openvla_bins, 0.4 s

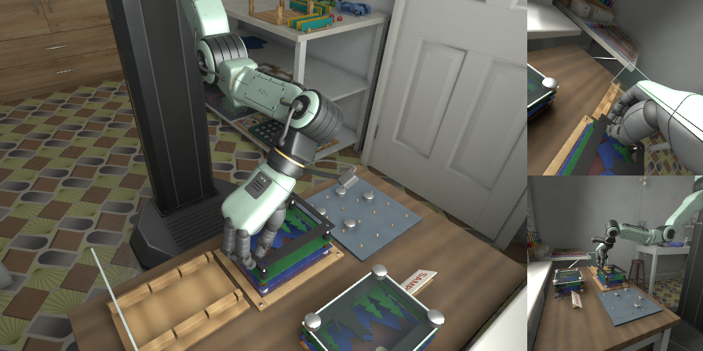R -17 139 624, -6 79 62, -79 34 -51, 6, tips 19 45 148, 30 70 150, 9 70 150, -13 52 68. Base. Camera 1304, 1 -79 -61

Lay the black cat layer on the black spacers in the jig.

128 133 130 128 129 129 0 128 128 128 128 128 128 128 128 128 128 128 128 128 128 128
